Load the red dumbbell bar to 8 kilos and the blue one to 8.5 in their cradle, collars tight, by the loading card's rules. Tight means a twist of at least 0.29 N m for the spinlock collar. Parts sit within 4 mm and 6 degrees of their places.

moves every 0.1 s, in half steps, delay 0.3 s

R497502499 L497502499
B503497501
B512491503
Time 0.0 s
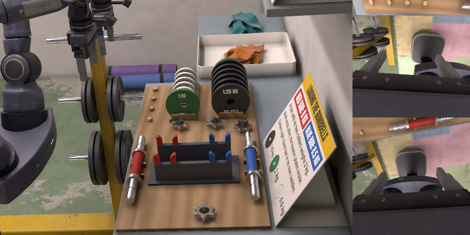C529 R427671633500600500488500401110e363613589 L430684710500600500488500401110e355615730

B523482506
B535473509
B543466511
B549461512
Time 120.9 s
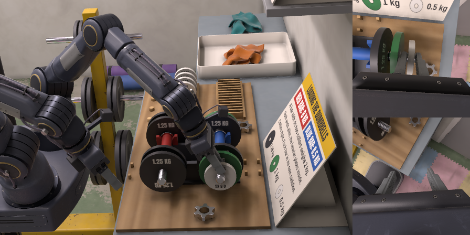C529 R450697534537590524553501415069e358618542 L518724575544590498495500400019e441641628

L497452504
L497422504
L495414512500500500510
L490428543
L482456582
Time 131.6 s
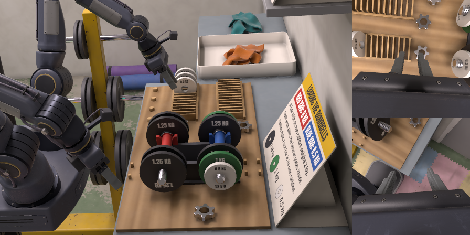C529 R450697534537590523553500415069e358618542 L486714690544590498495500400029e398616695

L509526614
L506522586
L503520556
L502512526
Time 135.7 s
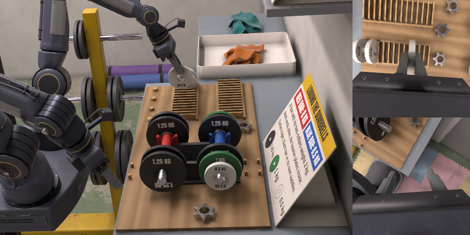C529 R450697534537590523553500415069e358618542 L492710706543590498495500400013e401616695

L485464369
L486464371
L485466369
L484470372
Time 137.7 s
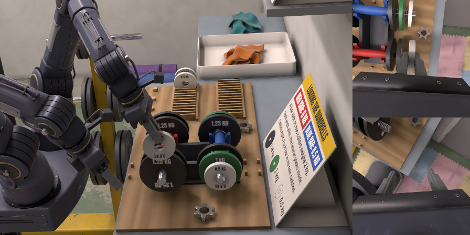C529 R450697534537590523553500415069e358618542 L478698572543590498495500400013e423622642

L498574519
L500550522
L500524518
hold
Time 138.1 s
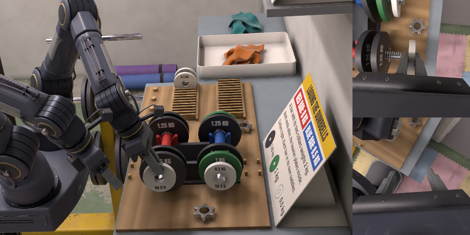C529 R450697534537590523553500415069e358618542 L477715565543590498495500400013e426628630

hold
L497498504
hold
L498496510
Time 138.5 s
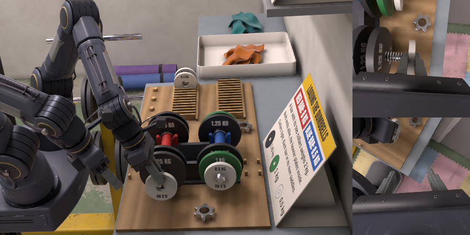C529 R450697534537590524553501415069e358618542 L477724568543590498495500400013e427629629

L498494514499500498500
L499496521
L498498523
L500500527
L501498529
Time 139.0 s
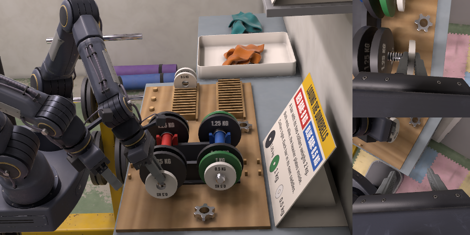C529 R450697534537590524553501415069e358618542 L477724569543590498495500400013e427628631

L499500530
L498502528500500500510
L497502517500500500506
hold
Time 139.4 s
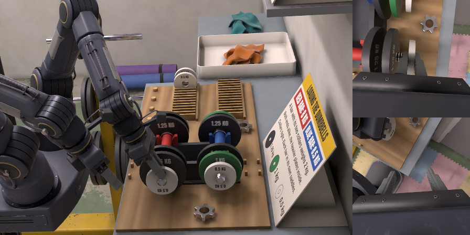C529 R450697534537590524553501415069e358618542 L478724575544590498495500400013e426627634

hold
hold
hold
L499502503
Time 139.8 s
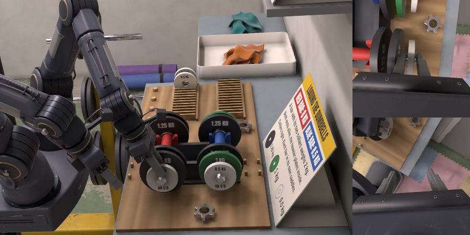C529 R450697534537590524553501415069e358618542 L478724577544590498495500400019e426625636

hold
hold
hold
hold
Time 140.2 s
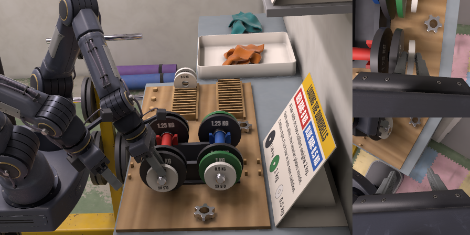C529 R450697534537590524553501415069e358618542 L478724577544590498495500400019e426625636

L498502505
L499502507
hold
L498502505
hold
L497498504
L497478504
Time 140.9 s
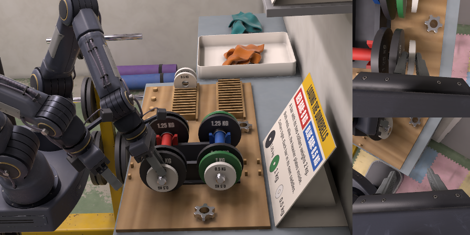C529 R450697534537590524553501415069e358618542 L478724578544590498495500400019e426625636

L497452504
L498424505
L500414513500500500510
L503430547
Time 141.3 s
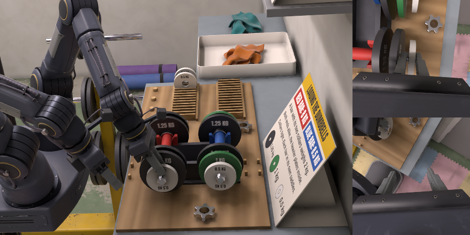C529 R450697534537590524553501415069e358618542 L478723578544590498495500400019e426625637

L505462587
L506490622
L509504632
L508512639
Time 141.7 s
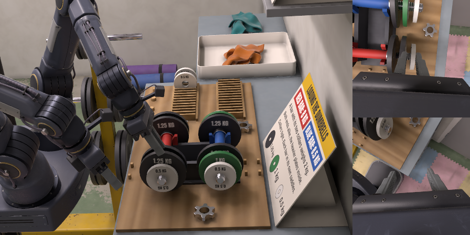C529 R450697534537590524553501415069e358618542 L478707581544590497494500400019e422620646

L509512636
L508512639
L510510638
L509506636
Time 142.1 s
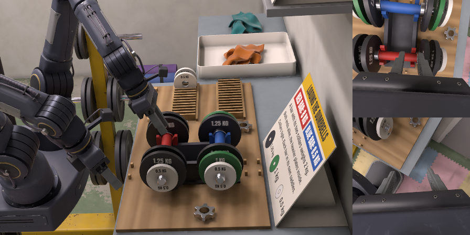C529 R450697534537590524553501415069e358618542 L480706607544590497494500400029e417615665

L508504639
L509508641
L508514634
L509520636
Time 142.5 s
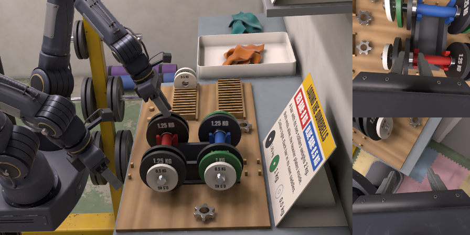C529 R450697534537590524553501415069e358618542 L482708634544590497494500400029e409614681

L508522634
L509524636
L510524635
L510522633
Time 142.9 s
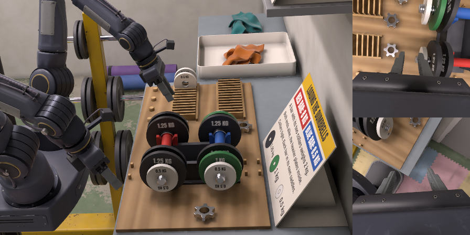C529 R450697534537590524553501415069e358618542 L484710662544590497495499400029e400615692

L510522633
L509522636
L510524633
L509524636
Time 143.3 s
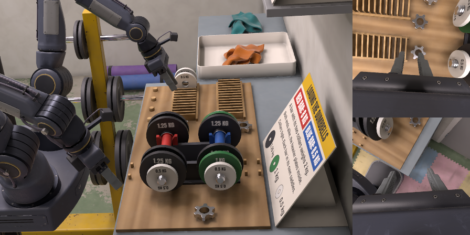C529 R450697534537590524553500415069e358618542 L486715690543590497495499400029e398616695

L510524633
L509522623
L507520610
L503518583
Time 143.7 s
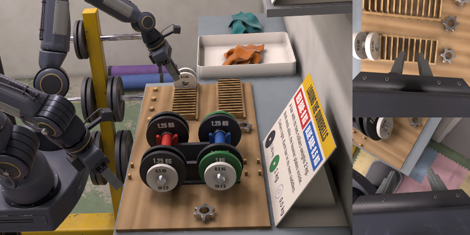C529 R450697534537590524553500415069e358618542 L488719714543590497495499400029e406618699

L502516555
L500510527
L500504509
hold
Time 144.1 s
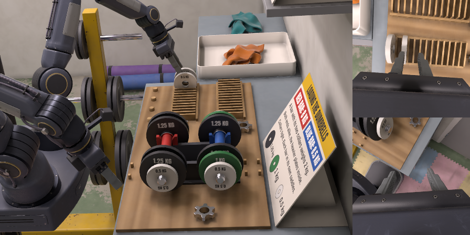C529 R450697534537590523553500415069e358618542 L490723740543590497495499400029e413624706

hold
hold
hold
L498500496
L497500495
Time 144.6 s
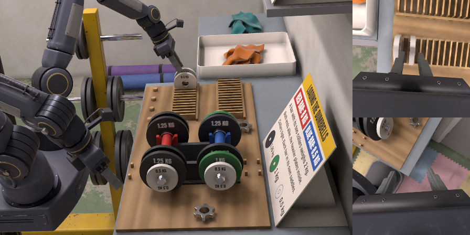C529 R450697534537590523553500415069e358618542 L490724744544590497495500400029e415626707

hold
L497502499
hold
L500506500
L510522497
L518538496
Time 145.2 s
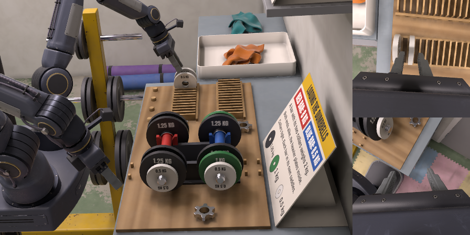C529 R450697534537590523553500415069e358618542 L490724743544590498495500400029e415625707

L522546496500498500500
L520544499
L511528499
hold
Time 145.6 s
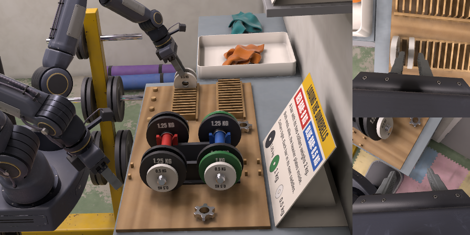C529 R450697534537590523553500415069e358618542 L492728743543590497495500400029e417627708

hold
L498500501502500499478
L500502500
hold
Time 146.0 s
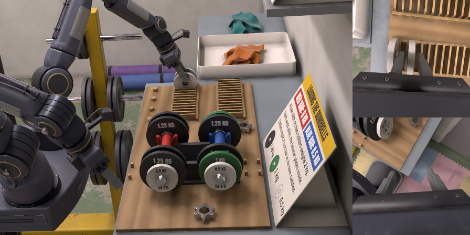C529 R450697534537590523553500415069e358618542 L495734743543590498496500400029e421630710

hold
L497500499
hold
hold
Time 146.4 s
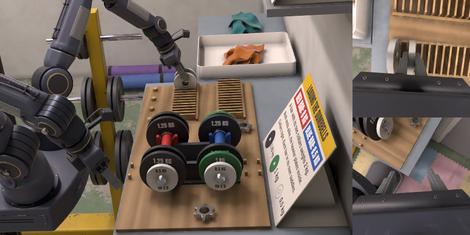C529 R450697534537590523553500415069e358618542 L495734743544590498496500400013e422630710

hold
L497466499
L498432496
L502410481
L502416459
L507438423
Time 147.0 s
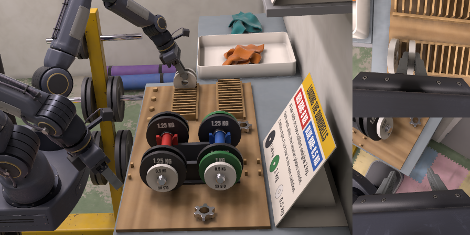C529 R450697534537590523553500415069e358618542 L495733743543590498495500400013e421630710

L512458392
L516470370
L516472365
L515472366
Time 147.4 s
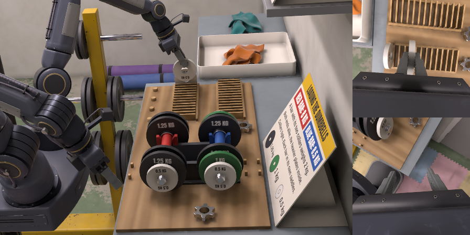C529 R450697534537590523553500415069e358618542 L496716732543590499496500400013e414622702

L515472366
L515472368
L514474369
L515474366
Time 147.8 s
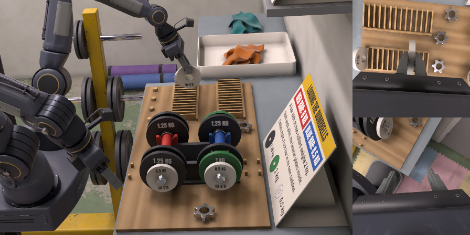C529 R450697534537590523553500415069e358618542 L500710705543590499495501400013e409618695

L514472369
L515472370
L514472369
L515472366
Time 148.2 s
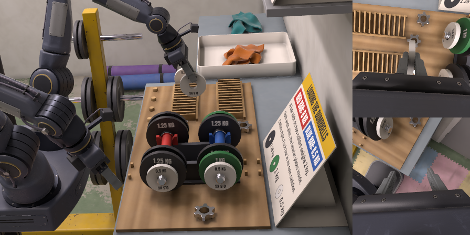C529 R450697534537590523553500415069e358618542 L503706681543590499495501400013e409616689

L515474368
L514478369
L514484369
L514488369
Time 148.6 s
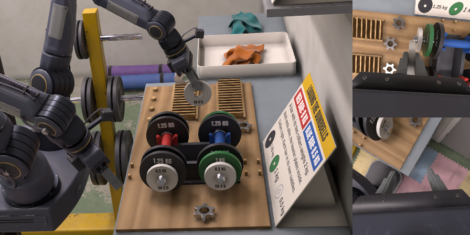C529 R450697534537590523553500415069e358618542 L507700651543590499496501400013e414615680

L515490366
L514492369
L514492369
L515492370
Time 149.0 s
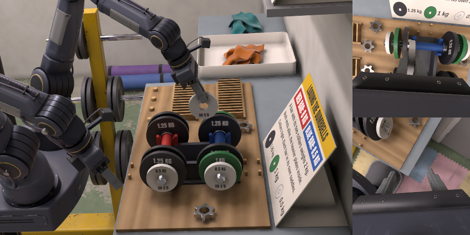C529 R450697534537590523553500415069e358618542 L510697624543590499496501400013e422617666

L515494370
L515498370
L515504368
L514514378
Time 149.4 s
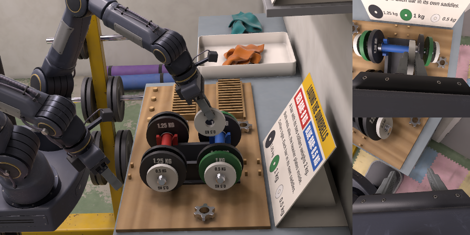C529 R450697534537590523553500415069e358618542 L514695596543590499496501400013e429623648

L511528386497502499500
L509558431
L505586473
L502596504
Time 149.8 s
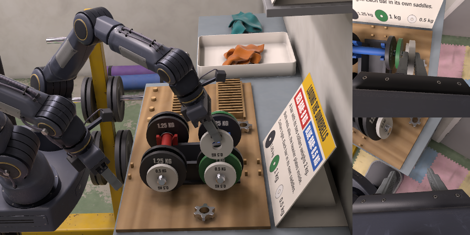C529 R450697534537590523553500415069e358618542 L517698570543590499496501400013e436636628

L499592512
L500572518
L499548521
L497524517
